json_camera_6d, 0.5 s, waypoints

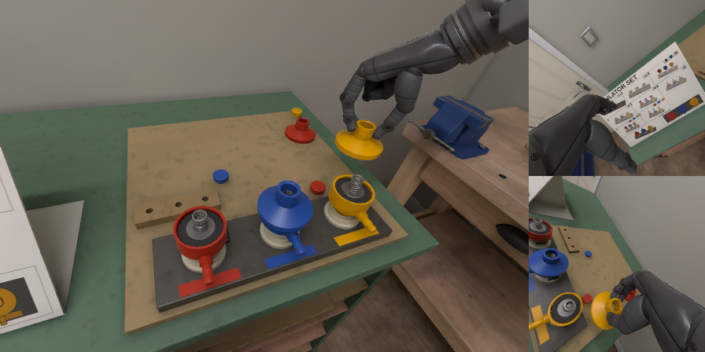R 155 -77 380, -9 72 69, -81 -45 37, 23, tips 15 26 124, 24 64 125, 6 65 125, -10 43 56, -22 42 51. L -449 5 -50, -9 73 68, 36 66 -66, 96, tips 15 12 123, 21 -106 124, 4 -106 125, -13 -107 122, -28 -104 102. Base. Head -22 30. Camera 344, 9 -73 -68
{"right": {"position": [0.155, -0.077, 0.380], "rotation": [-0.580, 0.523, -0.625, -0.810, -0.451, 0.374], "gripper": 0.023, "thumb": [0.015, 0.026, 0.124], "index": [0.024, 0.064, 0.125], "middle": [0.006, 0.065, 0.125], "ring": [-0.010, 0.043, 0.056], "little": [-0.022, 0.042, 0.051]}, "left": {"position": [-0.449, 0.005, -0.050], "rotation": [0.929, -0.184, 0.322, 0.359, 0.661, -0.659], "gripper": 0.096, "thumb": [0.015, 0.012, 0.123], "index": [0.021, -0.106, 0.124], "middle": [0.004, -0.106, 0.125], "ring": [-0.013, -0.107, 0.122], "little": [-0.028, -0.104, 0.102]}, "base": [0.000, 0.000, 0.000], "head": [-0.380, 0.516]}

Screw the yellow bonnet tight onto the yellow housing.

{"right": {"position": [0.148, -0.056, 0.343], "rotation": [-0.408, 0.598, -0.690, -0.909, -0.340, 0.243], "gripper": 0.008, "thumb": [0.015, 0.039, 0.121], "index": [0.023, 0.059, 0.124], "middle": [0.005, 0.058, 0.122], "ring": [-0.010, 0.043, 0.056], "little": [-0.021, 0.041, 0.051]}, "left": {"position": [-0.450, 0.004, -0.050], "rotation": [0.929, -0.184, 0.322, 0.359, 0.661, -0.659], "gripper": 0.096, "thumb": [0.015, 0.012, 0.123], "index": [0.021, -0.106, 0.124], "middle": [0.004, -0.106, 0.125], "ring": [-0.013, -0.107, 0.122], "little": [-0.028, -0.104, 0.102]}, "base": [0.000, 0.000, 0.000], "head": [-0.377, 0.516]}
